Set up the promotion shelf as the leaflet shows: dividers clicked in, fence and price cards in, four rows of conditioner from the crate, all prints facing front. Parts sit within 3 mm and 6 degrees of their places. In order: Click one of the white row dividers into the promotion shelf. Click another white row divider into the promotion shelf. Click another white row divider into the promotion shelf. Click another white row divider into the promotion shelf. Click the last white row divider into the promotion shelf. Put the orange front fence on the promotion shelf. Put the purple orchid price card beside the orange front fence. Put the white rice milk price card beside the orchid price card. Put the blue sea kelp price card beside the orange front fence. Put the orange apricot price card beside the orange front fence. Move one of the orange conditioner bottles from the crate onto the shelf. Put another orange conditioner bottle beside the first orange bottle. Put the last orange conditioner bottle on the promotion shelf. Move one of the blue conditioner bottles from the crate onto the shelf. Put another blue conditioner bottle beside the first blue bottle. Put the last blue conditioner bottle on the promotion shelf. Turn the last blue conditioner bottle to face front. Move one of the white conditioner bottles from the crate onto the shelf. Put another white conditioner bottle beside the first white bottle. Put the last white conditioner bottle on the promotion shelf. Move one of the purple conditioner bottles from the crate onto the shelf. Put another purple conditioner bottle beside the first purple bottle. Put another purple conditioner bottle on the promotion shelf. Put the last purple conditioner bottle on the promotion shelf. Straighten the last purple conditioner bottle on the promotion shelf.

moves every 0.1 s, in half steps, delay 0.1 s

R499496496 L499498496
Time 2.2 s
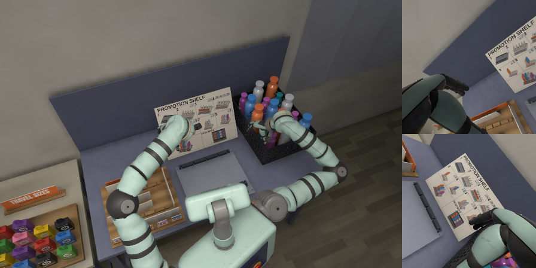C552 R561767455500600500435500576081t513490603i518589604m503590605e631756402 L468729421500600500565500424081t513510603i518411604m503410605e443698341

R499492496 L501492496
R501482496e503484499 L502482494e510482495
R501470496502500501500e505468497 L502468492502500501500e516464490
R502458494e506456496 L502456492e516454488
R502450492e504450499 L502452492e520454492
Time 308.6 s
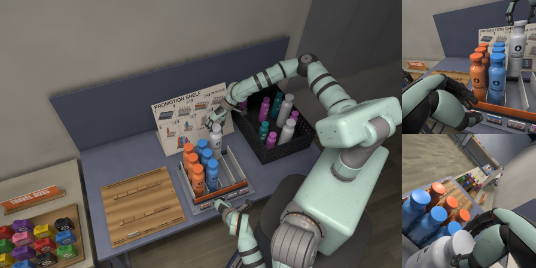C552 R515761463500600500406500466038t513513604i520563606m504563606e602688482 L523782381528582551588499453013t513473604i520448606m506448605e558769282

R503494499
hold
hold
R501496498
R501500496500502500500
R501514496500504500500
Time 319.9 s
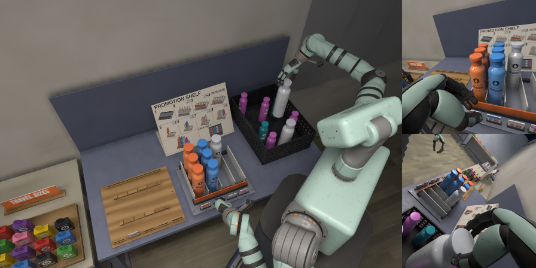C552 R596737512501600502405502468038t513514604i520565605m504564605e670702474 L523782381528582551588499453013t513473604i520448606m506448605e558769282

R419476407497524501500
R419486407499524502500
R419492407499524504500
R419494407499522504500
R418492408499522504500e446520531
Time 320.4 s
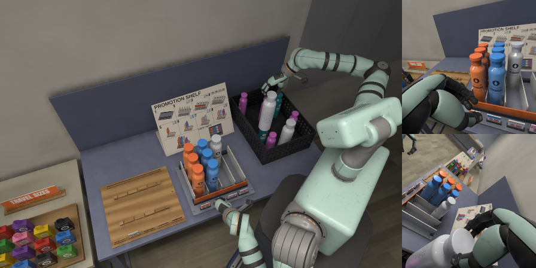C552 R574734486502600501400502491038t513514604i520565605m504564605e668691474 L523782381528582551588499453013t513473604i520448606m506448605e558769282

R416492408499524504500e431546539
R416494408499524504500e407554539
R414494407499524502500
R412502415501524503500
R407518424501522503500
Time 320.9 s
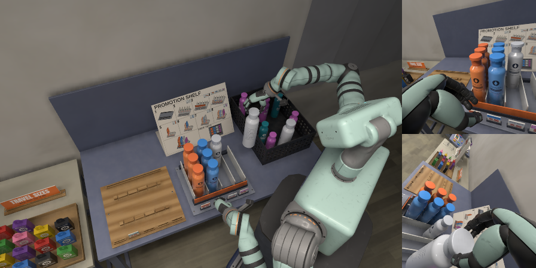C552 R552734462501600500401501514038t513514604i520565605m504564605e646702484 L523782382528582551588499453013t513473604i520448606m506448605e558769282

R405538436499522502500
R409558450501524503500
R419570465501524503500
R433570480501522503500e428566468
R451562488501520503500e449558469
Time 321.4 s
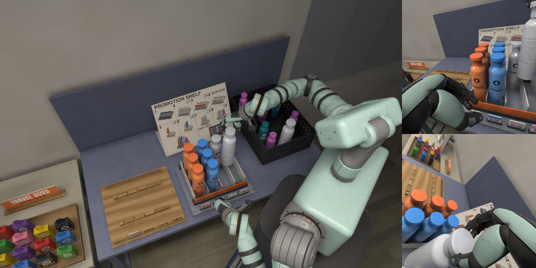C552 R528750448501600500407501535038t513514604i520565605m504564605e613715483 L523782381528582551588499453013t513473604i520448606m506448605e558769282

R468546494501518503500e468538477
R484528497501514503500e482522486
R494510498502508501500
R500500500500504500500t501527492m501486496
hold
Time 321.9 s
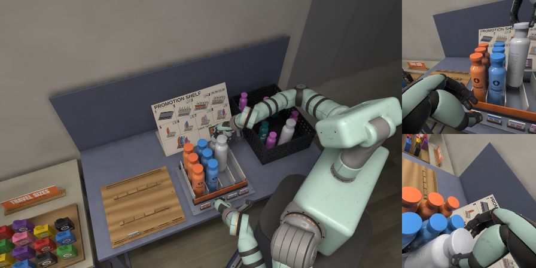C552 R521760447500600500412500547038t513514604i520565605m504564605e604725477 L523782381528582551588499453013t513473604i520448606m506448605e558769282

hold
R501494498
hold
Re498478508
Re491434520
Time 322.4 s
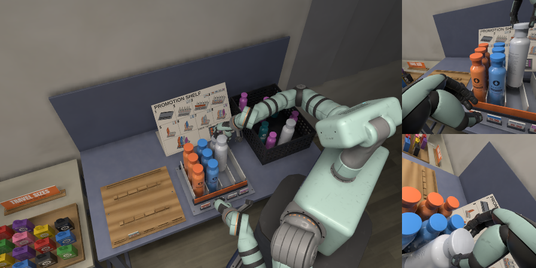C552 R521761447500600500412501548038t512514604i520565605m505564605e604725477 L523782381528582551588499453013t513473604i520448606m506448605e558769282

Re484404522
Re481398515
R501492498e479394508
Re475400498
Re474400489
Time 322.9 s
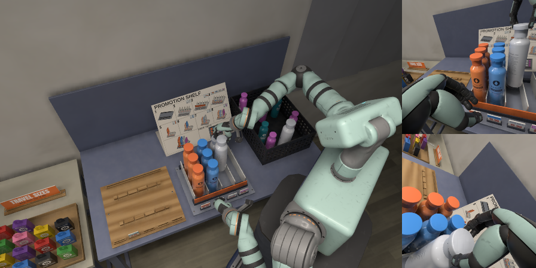C552 R521761447500600500412500548038t512514604i520565605m505564605e600702481 L523782381528582551588499453013t513473604i520448606m506448605e558769282

Re469402479
R503492497500500500500e466406470
Re464410461
Re461414452
R501492498500498500500e468432456
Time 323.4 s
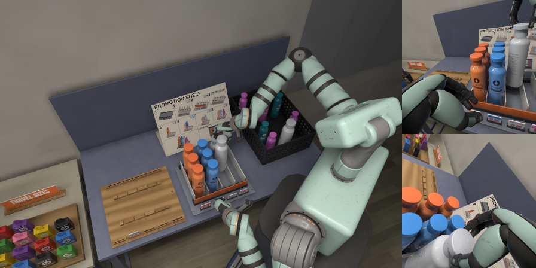C552 R521761447500600500412500548038t512514604i520565605m505564605e591676475 L523782381528582551588499453013t513473604i520448606m506448605e558769282

R501490498500492500500e488466479
R503492499500484500500t503527492i498485497e504494499
R504494501500474500500
R504496501500462500500
R503494499502450501500
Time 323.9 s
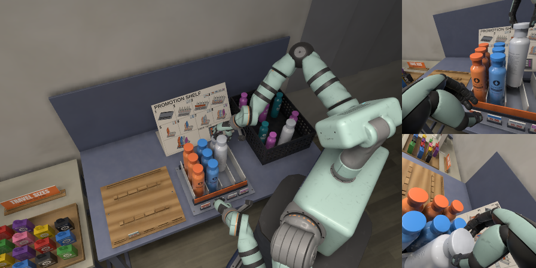C552 R521760447500600500407500536038t512514604i520565605m505564605e589667471 L523782381528582551588499453013t513473604i520448606m506448605e558769282

R503494499502440501500
R503494499500434500500e501476490
R501494496498430499500
R499494496500428500500
R499494497499428502500e460478460
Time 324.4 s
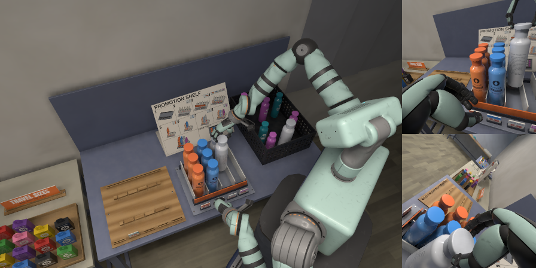C552 R521761447500600500402500479038t512514604i520565605m505564605e591663469 L523782382528582551588499453013t513473604i520448606m506448605e558769282

R501494498500428500500
R504494499501428498500e471512484
R504494499500428500500e482528503
R504496499500428500500e486540512
R503494499500428500500e484546512
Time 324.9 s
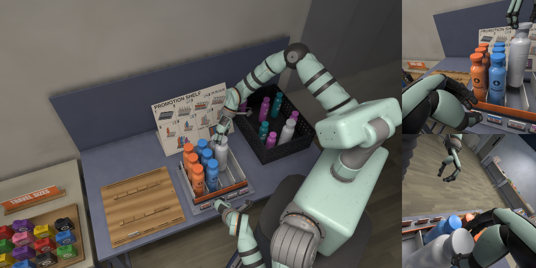C552 R521760447499600500445499416038t512514604i520565605m505564605e583663464 L523782381528582551588499453013t513473604i520448606m506448605e558769282

R503494499501430498500e482550509
R501496496501430498500e479556506
R501496496500430500500
R501496496500430500500
R501496496500428500500
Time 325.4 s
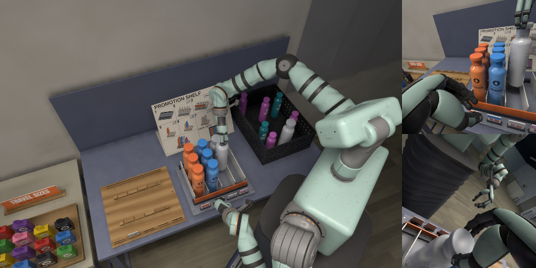C552 R521760448500600500511500401038t512514604i520565605m505564605e577676465 L523782381528582551588499453013t513473604i520448606m506448605e558769282

R501496496500428500500
R502496494500428500500e460526462
R502494494502428501500
R503496497502428501500
R503494497500428500500t504528492m500486496
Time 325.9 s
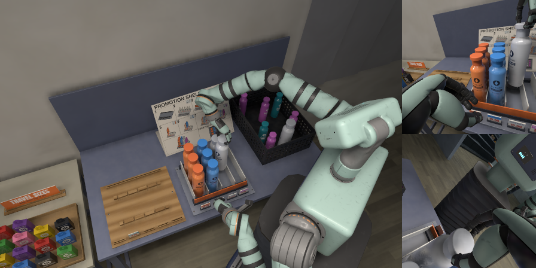C552 R521760447500600500572500431038t512514604i520565605m505564605e567682455 L523782381528582551588499453013t513473604i520448606m506448605e558769282

R501494496500428500500e477506467
R501496496502428501500
R503496497502430501500
R503496497500434500500
R503496499500442500500
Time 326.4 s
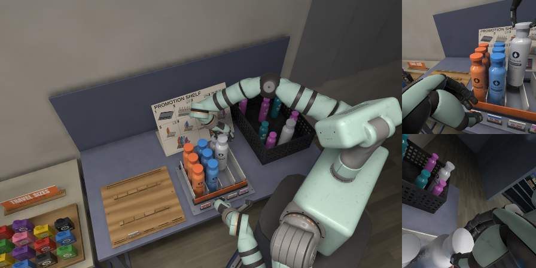C552 R521760447500600499600500492038t514514604i520565605m505564605e561682446 L523782381528582551588499453013t513473604i520448606m506448605e558769282

R503494499502452501500
R504494499502466501500t501528492
R504494499500478500500
R504494499500486500500
hold
